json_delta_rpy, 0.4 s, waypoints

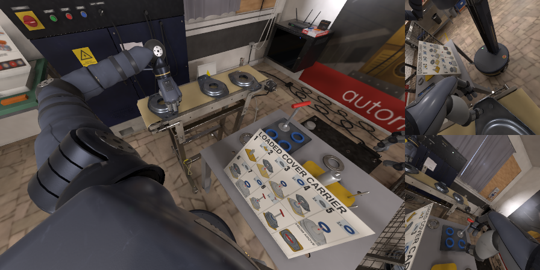R 519 -220 1092, 26 27 -93, 66 66 37, 22, tips 15 28 125, 24 65 125, 7 65 125, -10 40 66, -22 39 60. L 386 457 965, 9 25 -96, 32 91 26, 24, tips 15 -27 124, 23 -67 125, 6 -67 125, -10 -40 66, -21 -39 59. Base. Head 38 54. Camera 108 45 1399, 46 36 -81, 62 -79 0

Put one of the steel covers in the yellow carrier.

{"right": {"position": {"x": -0.2, "y": 0.9, "z": 0.8}, "rotation": {"roll": 0.2, "pitch": 0.0, "yaw": -0.2}, "thumb": {"thumb_x": -0.3, "thumb_y": 0.2, "thumb_z": -0.2}, "index": {"index_x": 0.0, "index_y": 0.1, "index_z": 0.0}, "middle": {"middle_x": 0.0, "middle_y": -0.2, "middle_z": 0.1}, "ring": {"ring_x": 0.0, "ring_y": 0.0, "ring_z": 0.2}, "little": {"little_x": 0.0, "little_y": -0.2, "little_z": -0.3}}, "left": {"position": {"x": 0.0, "y": 0.0, "z": -30.0}, "rotation": {"roll": -0.1, "pitch": -0.1, "yaw": 0.5}, "thumb": {"thumb_x": 0.2, "thumb_y": 0.1, "thumb_z": 0.0}, "index": {"index_x": 0.0, "index_y": -0.1, "index_z": 0.0}, "middle": {"middle_x": 0.0, "middle_y": -0.1, "middle_z": 0.0}, "ring": {"ring_x": -0.2, "ring_y": -0.4, "ring_z": -0.3}, "little": {"little_x": 0.7, "little_y": 0.0, "little_z": 0.5}}}
